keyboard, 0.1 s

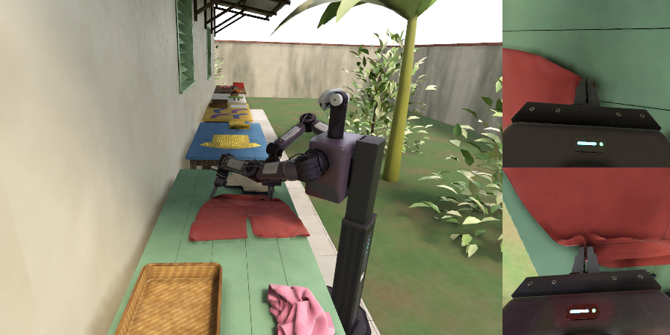R 138 795 1671, -1 100 0, -100 -1 -7, 4. L -204 797 1656, -41 89 -22, -6 22 97, 2. Base. Camera 1625, 1 35 94, 100 -3 0

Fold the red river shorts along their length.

R> x4 L> z34
